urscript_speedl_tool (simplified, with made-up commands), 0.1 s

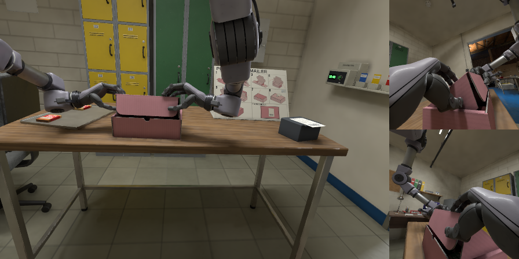R -86 153 729, -89 45 -7, -42 -78 46, 40, tips 15 20 124, 23 75 125, 5 75 125, -13 75 121, -34 75 110. L -279 175 764, 91 41 -2, -38 80 -46, 40, tips 14 -19 124, 23 -73 126, 5 -74 125, -13 -74 122, -34 -75 110. Base. Camera 1097, 2 33 94, 100 -6 0

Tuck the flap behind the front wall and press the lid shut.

right: speedl(in_tool([-0.010, -0.040, 0.010, -0.03, -0.11, -0.31]), a=5)
right: rq_move(147)
right: set_thumb([0.005, 0.018, 0.005])
right: set_index([0.000, 0.000, 0.000])
right: set_middle([0.000, 0.000, 0.000])
right: set_ring([0.000, -0.015, 0.000])
right: set_little([0.000, 0.000, 0.000])
left: speedl(in_tool([0.007, 0.016, -0.001, -0.68, -0.21, 0.32]), a=5)
left: rq_move(152)
left: set_thumb([0.000, 0.000, 0.000])
left: set_index([0.000, 0.000, 0.000])
left: set_middle([0.000, 0.000, 0.000])
left: set_ring([0.000, 0.000, 0.000])
left: set_little([0.000, 0.000, 0.000])
set_base([0.000, 0.000, 0.00])
